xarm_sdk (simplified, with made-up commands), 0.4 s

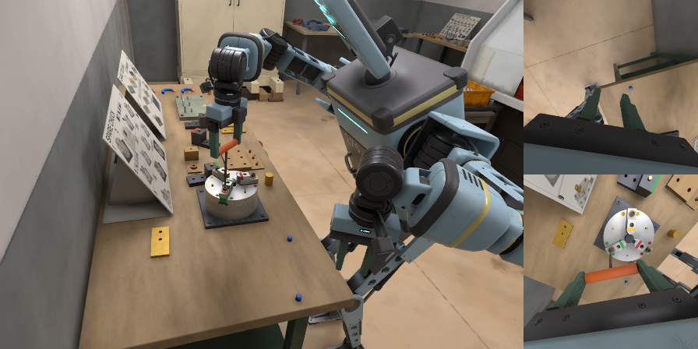R 547 31 244, 1 0 -100, -73 -68 0, 89. L 383 428 182, 0 0 -100, 87 -49 0, 36. Base. Camera 714 813 661, -28 -80 -53, -96 28 8
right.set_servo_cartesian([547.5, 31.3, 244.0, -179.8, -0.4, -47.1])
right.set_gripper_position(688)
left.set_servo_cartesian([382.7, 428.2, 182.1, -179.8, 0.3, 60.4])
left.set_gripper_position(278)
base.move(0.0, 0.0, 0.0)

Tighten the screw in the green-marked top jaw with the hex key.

right.set_servo_cartesian([547.5, 32.1, 246.6, -180.2, -0.5, 5.9])
right.set_gripper_position(611)
left.set_servo_cartesian([383.0, 428.0, 182.1, -179.8, 0.3, 60.4])
